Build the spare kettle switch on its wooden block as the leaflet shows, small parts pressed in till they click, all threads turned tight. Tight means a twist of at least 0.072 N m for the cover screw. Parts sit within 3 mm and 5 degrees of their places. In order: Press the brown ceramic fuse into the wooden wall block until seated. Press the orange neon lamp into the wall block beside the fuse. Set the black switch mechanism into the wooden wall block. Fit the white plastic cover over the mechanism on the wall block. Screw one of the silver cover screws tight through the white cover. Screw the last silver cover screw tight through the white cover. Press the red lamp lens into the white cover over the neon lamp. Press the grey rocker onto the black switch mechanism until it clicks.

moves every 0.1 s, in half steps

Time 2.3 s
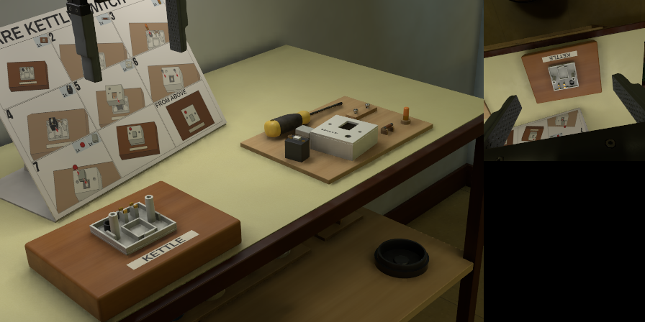C527 R468568445500600500430500428110

R502498499500500500460
R510504509500500500460
R523512522500500500460
R542524546500500500462
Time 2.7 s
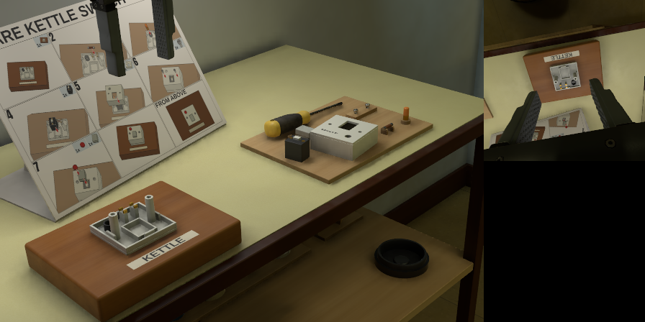C527 R469569446500600500430500428059

R563534569
R578544585
R586550595500502500500
R589554598
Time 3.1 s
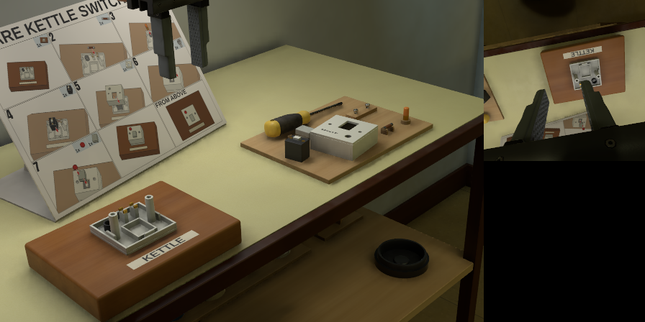C527 R479576458500600500430500428040

R588554600
R590554601502502500500
R590554601
R590554601
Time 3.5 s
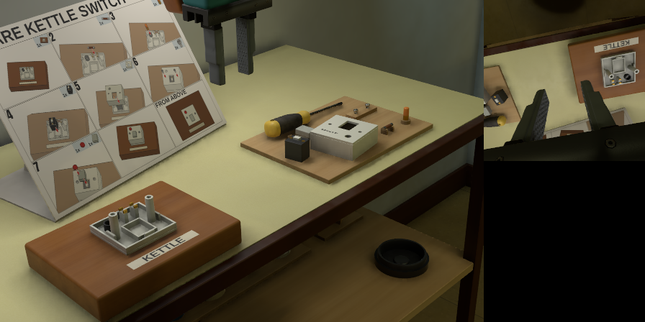C527 R495586476499600499429499429040

R592554601
R592554601
R590554601500502498500
R590554601
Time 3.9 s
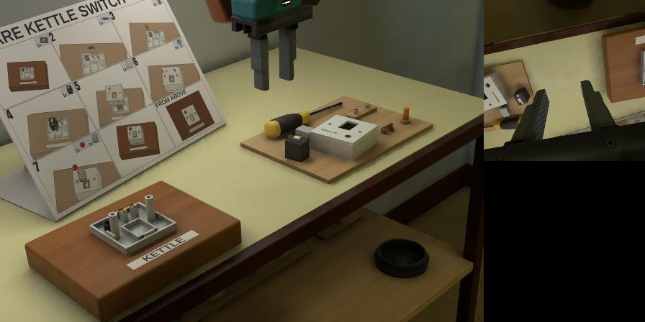C527 R507593490499600499429499429040

R590554601
R590556601
R590554601
R590554601502502499500
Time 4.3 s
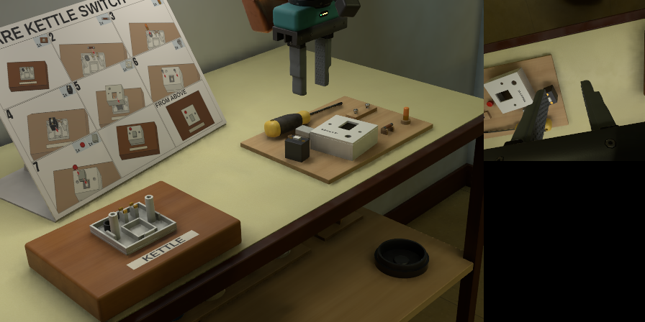C527 R521602506500600499429499430040

R590554601
R588556600
R588556600
R588556600
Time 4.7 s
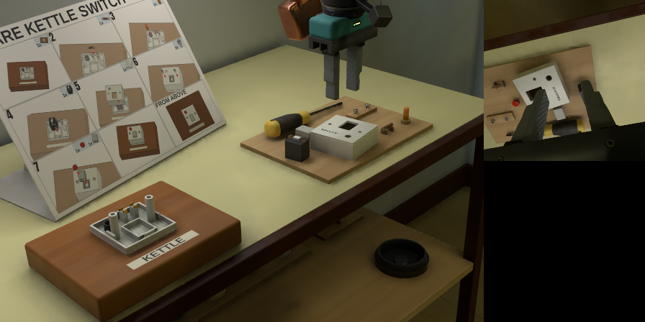C527 R537612524500600499428500431040

R588554600502502500500
R588554600
R587552598
R582548593
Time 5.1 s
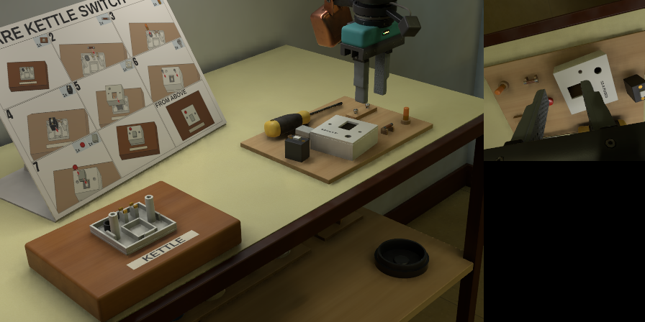C527 R550621540499600500427499431040

R573542580
R558534564
R542524546
R526514529500500498500
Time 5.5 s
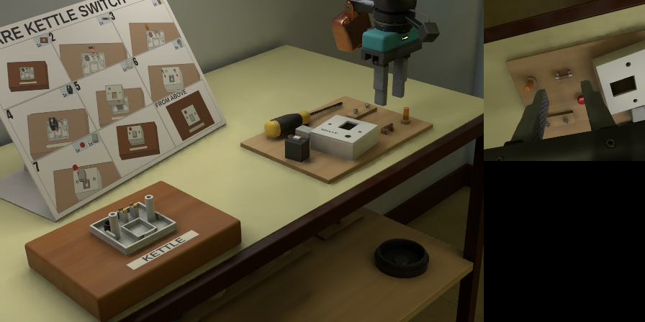C527 R560627551499600500427499431040

R515506514
hold
hold
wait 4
R499494496
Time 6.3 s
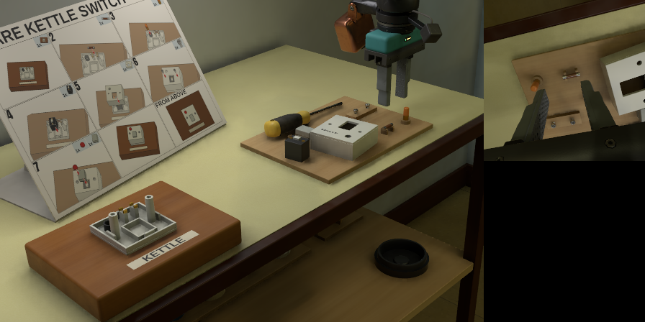C527 R561628552500600500427500431040

hold
hold
hold
R499498496
R492506490
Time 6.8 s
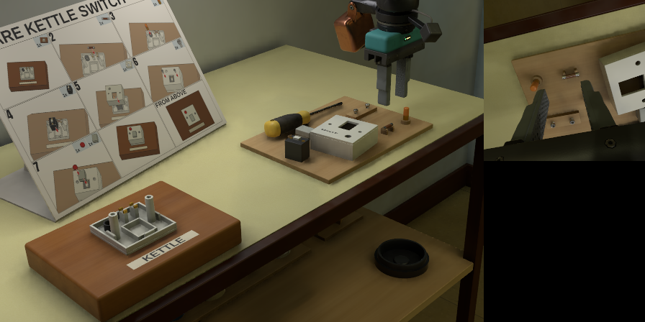C527 R561628552500600500427500431040

R487516486
R487532486
R492542492
R497546495
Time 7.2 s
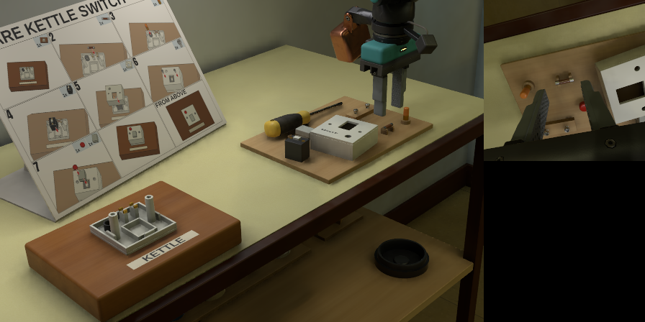C527 R559633550500600500427500431040

R499544498
R500536498
R500528498
hold
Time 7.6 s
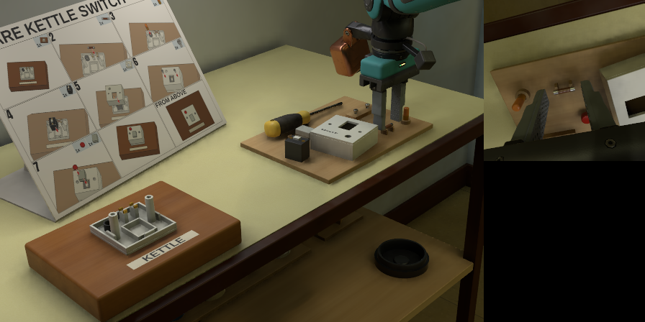C527 R559639550500600500427500431040

hold
hold
hold
R499498496500502500481
hold
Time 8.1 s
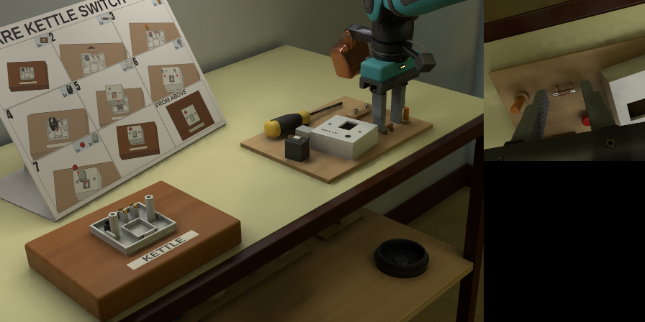C527 R559640550500600500427500432036

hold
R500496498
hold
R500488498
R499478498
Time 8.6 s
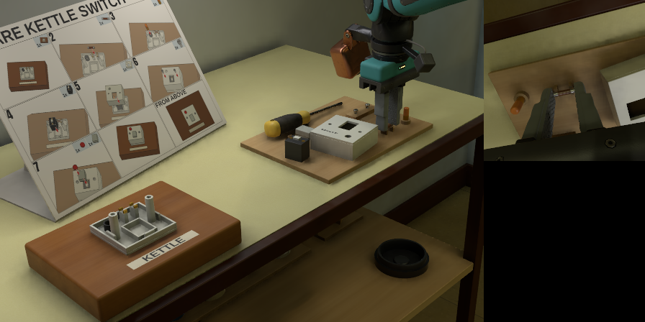C527 R559640550500600500427500432024

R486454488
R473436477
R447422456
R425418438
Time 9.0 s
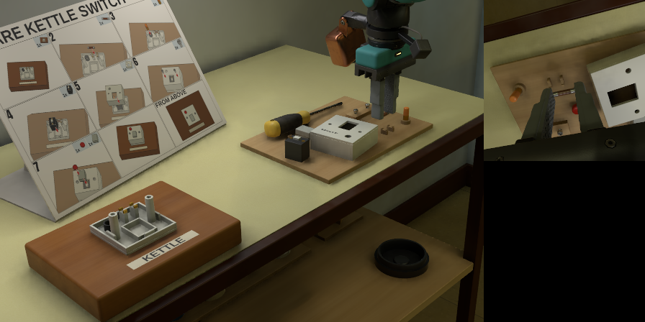C527 R555631548500600500427500432025

R403426425
R393440416500498502500
R388454410
R385466408
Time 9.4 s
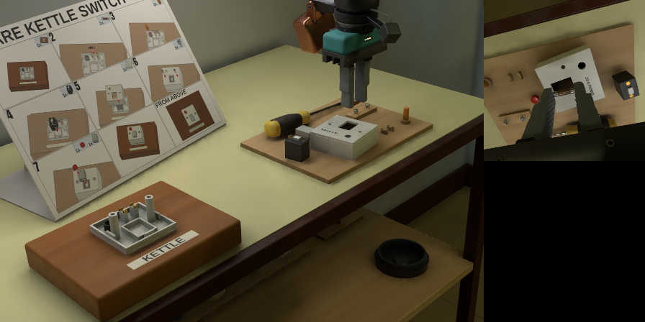C527 R540621536500600500427500432024

R383474407
R381480405
R380486404
R380490404500500500500
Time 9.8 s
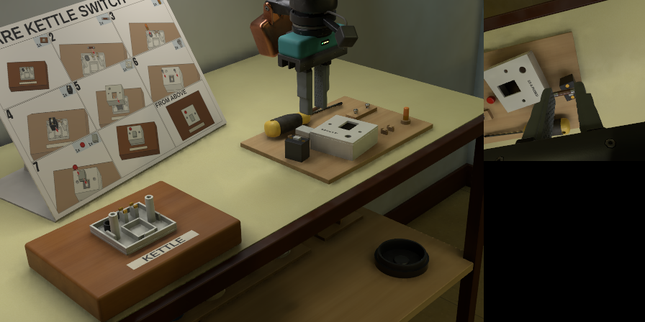C527 R521618521500600500427500431024

R380494404
R379496406
R381498405500498502500
R381500407
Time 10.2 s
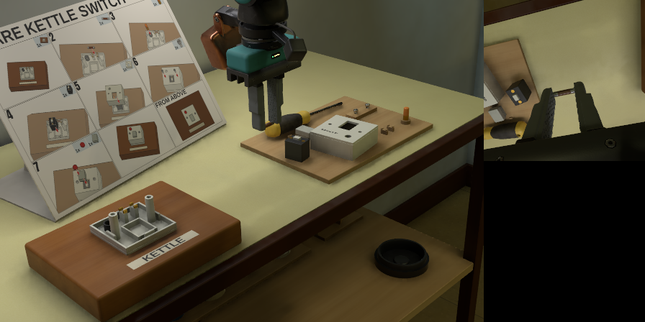C527 R502617507501600500427501431024

R381500405
R379502406
R379502406
R379504406
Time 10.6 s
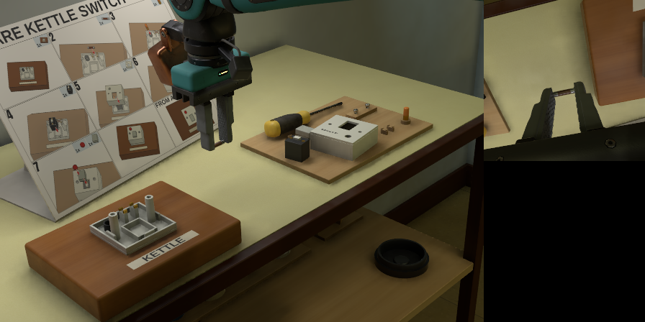C527 R483618492500600500428501431024

R381504407
R385506408
R395508416
R409510428
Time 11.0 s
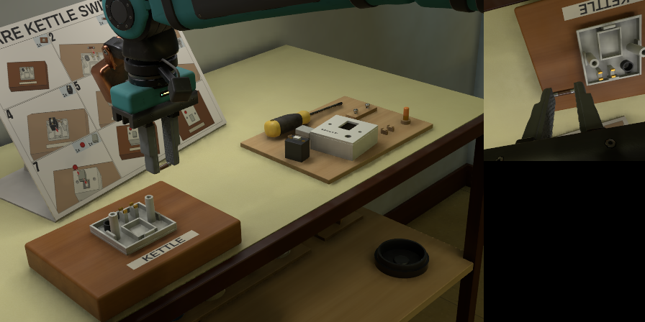C527 R464619478500600500428501431024

R429510445
R450510461
R473506477
hold
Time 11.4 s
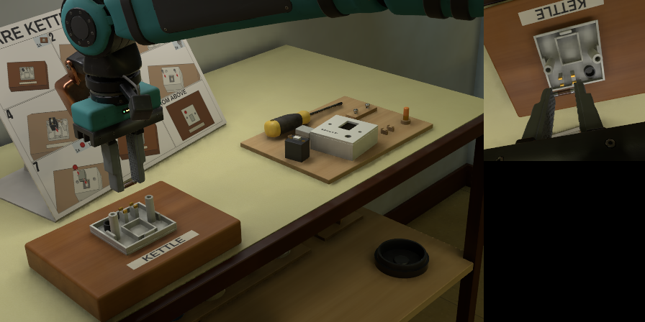C527 R455620470500600500428500431024

R497498495
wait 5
R502498500
R504498501
hold
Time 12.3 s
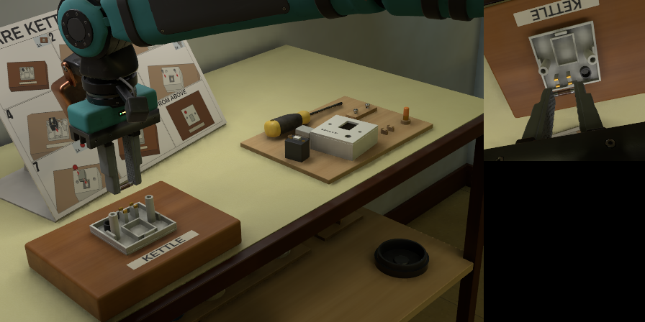C527 R454621470500600500428500431024

R504498501
hold
hold
R502500500
R502504500
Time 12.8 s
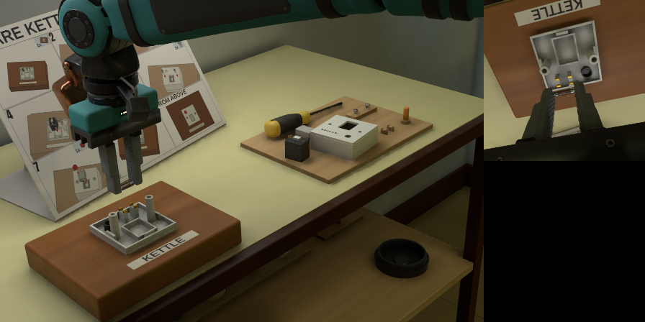C527 R454621470500600500428500431024

R502508500500498500500
R502510500
R502510499
R502512499
